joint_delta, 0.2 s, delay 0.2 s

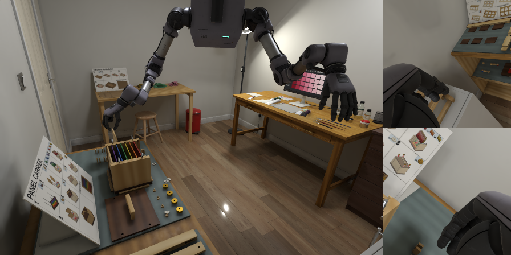R joints -20 29 90 -15 -50 75, 350 -533 203, 6 -6 -100, 61 -79 9, 11, tips 15 34 124, 22 61 126, 5 60 125, -11 40 66, -27 37 59. L joints 26 26 93 25 -82 1, 592 425 434, 0 0 -100, -100 0 0, 96, tips 15 12 123, 26 -105 124, 5 -106 125, -16 -106 122, -40 -102 103. Torso joints 789. Base. Camera 1364 -2 669, -92 -8 -39, -10 99 2

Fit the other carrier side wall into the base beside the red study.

R443511450454580582501t500500500i500500500m500500500r500500499l500501499 L500499500499500500500
